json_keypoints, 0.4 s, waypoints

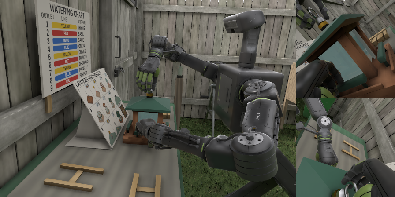R 415 -4 1052, 2 1 -100, 40 92 2, 38, tips 15 20 125, 21 73 125, 4 73 125, -12 74 122, -27 76 109. L 420 97 868, 17 -55 -82, -25 78 -57, 25, tips 16 -19 107, 16 -75 107, 6 -43 74, -10 -40 66, -21 -39 60. Base. Camera 415 971 1271, 1 -97 -26, -100 -2 4
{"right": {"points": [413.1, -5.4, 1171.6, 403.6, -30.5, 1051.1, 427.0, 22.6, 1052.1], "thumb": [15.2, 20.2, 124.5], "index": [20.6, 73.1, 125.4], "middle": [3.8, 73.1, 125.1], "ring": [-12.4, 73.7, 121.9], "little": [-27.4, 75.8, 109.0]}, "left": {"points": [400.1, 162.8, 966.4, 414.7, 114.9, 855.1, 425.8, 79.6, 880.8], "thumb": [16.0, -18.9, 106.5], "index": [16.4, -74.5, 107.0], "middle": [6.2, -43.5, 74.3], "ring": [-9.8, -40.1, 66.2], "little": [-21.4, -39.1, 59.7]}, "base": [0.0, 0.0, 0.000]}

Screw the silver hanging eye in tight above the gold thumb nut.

{"right": {"points": [415.8, -7.3, 1170.1, 425.6, -27.7, 1049.7, 407.4, 18.2, 1050.6], "thumb": [15.2, 25.7, 124.5], "index": [20.6, 68.6, 125.4], "middle": [3.8, 69.1, 125.1], "ring": [-12.4, 68.7, 121.9], "little": [-27.4, 71.3, 109.0]}, "left": {"points": [400.0, 162.8, 956.0, 415.2, 110.8, 847.8, 422.8, 87.0, 864.5], "index": [17.8, -64.5, 107.5], "middle": [6.0, -43.5, 74.7], "ring": [-9.8, -39.5, 66.1], "little": [-21.2, -38.9, 60.2]}, "base": [0.0, -0.1, 0.000]}
